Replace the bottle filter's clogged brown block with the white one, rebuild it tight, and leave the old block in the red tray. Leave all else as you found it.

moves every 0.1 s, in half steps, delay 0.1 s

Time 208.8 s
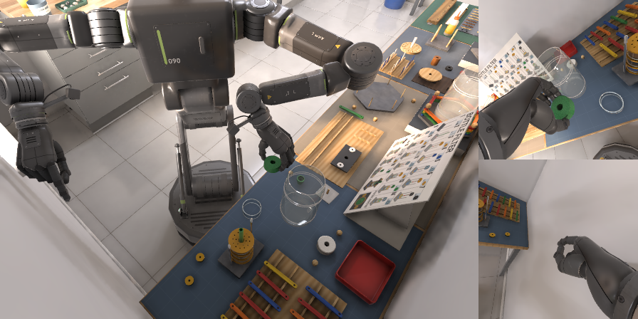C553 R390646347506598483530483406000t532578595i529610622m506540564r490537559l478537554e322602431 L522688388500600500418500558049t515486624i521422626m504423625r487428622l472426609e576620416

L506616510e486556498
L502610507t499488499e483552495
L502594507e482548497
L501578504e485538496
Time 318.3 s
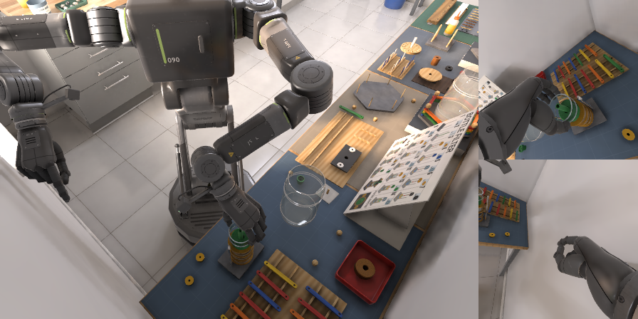C553 R390646347506598484530483406000t532578595i529610622m506540564r490537559l478537554e322601431 L496682328500600500422500562058t515491624i521418625m504418625r488423622l472421610e539613389

L501526502
L503524503
L502514501
hold
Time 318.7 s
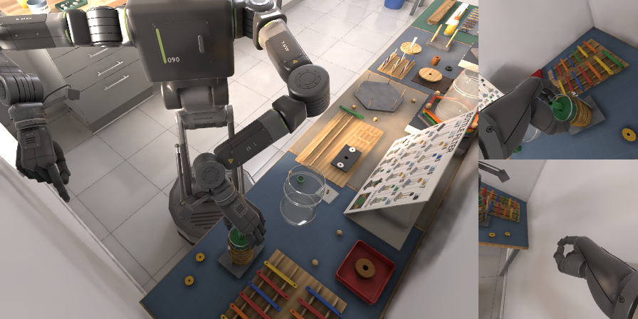C553 R390646347506598484530483406000t532578595i529610622m506540564r490537559l478537554e322600431 L496688328500600500422500562058t515491624i521418625m504418625r488423622l472421610e538615389

hold
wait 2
Lt501494500i500503500m500502500
Lt501500500i500501500m500501500
Lt500501500i500499500m500499500r500499500l500499500
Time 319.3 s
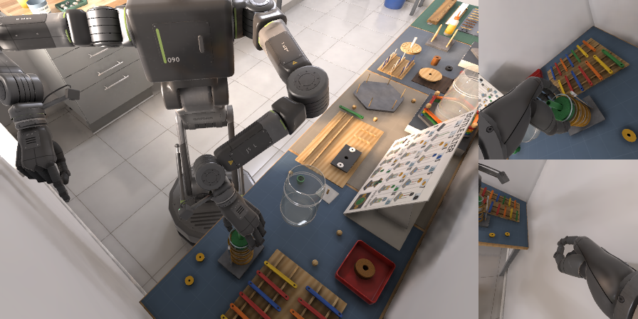C553 R390646347506598484530483406000t532578595i529610622m506540564r490537559l478537554e322600431 L496688328500600500422500562059t515492624i521417625m504418625r488423622l472421610e538615388

L503496503t499502500i500498500m500498500r500498500l500498500
L503484503t499502500i500497500m500497500r500497500l500497500
L501466502t500502500i500497500m500497500r500496500l500496500
L501442502t500507500i500492500m500491500r500487500l500490499
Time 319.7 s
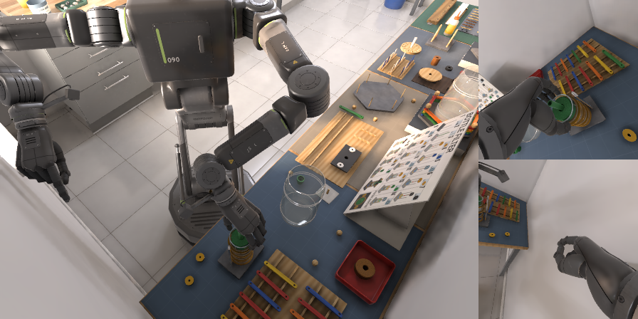C553 R390646347506598484530483406000t532578595i529610622m506540564r490537559l478537554e322600431 L496685328500600500422500562064t515494624i521414625m504415625r487420622l472418610e539614389

L503424503t500508500i500490500m500489500r500484500l500488498
Re500502500 L509416511l501490498e519452507
L523420521l500494498e531450515
L548446544l500496498
